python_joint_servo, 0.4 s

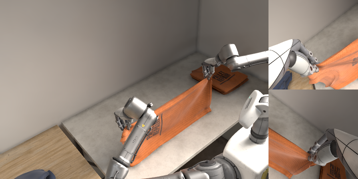R joints 108 93 -86 135 81 -70 69, 551 -296 265, 2 0 -100, 100 1 2, 0, tips 17 42 135, 26 55 136, 4 53 135, -11 52 131. L joints 58 78 -21 134 78 -98 64, 546 308 267, 2 0 -100, -100 -1 -2, 0, tips 17 -40 135, 26 -54 136, 7 -56 136, -11 -51 132. Torso joints 575. Base. Camera -274 799 1195, 66 -45 -60, -61 -79 -8
right.servo_j([1.885, 1.629, -1.502, 2.359, 1.422, -1.220, 1.197])
right.gripper.move(0.000)
right.move_thumb(0.017, 0.042, 0.135)
right.move_index(0.026, 0.055, 0.136)
right.move_middle(0.004, 0.053, 0.135)
right.move_ring(-0.011, 0.052, 0.131)
left.servo_j([1.011, 1.357, -0.367, 2.335, 1.353, -1.715, 1.110])
left.gripper.move(0.000)
left.move_thumb(0.017, -0.040, 0.135)
left.move_index(0.026, -0.054, 0.136)
left.move_middle(0.007, -0.056, 0.136)
left.move_ring(-0.011, -0.051, 0.132)
torso.move(0.575)
base.move(0.000, 0.000, 0.000)

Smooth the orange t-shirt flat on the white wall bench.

right.servo_j([1.910, 1.638, -1.490, 2.362, 1.460, -1.242, 1.186])
right.move_thumb(0.022, 0.083, 0.112)
right.move_index(0.018, 0.030, 0.123)
right.move_middle(0.006, 0.042, 0.128)
right.move_ring(-0.011, 0.052, 0.132)
left.servo_j([1.038, 1.383, -0.367, 2.337, 1.394, -1.711, 1.115])
left.move_thumb(0.023, -0.083, 0.112)
left.move_index(0.018, -0.029, 0.123)
left.move_middle(0.005, -0.042, 0.129)
left.move_ring(-0.011, -0.052, 0.132)
torso.move(0.574)
